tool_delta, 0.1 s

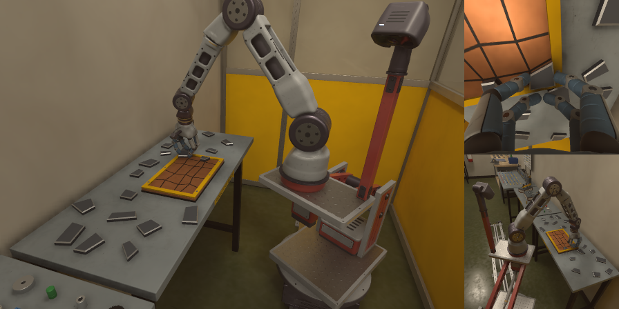R -188 505 1085, -3 98 20, -90 -11 42, 35, tips 18 -24 147, 18 27 146, -18 10 142, -18 -8 142. Base. Camera 546, 1 43 90, 100 -2 0

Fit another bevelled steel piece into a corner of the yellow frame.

R500498504500500500485t500512496i500483495m500500500r500500500 B500500500
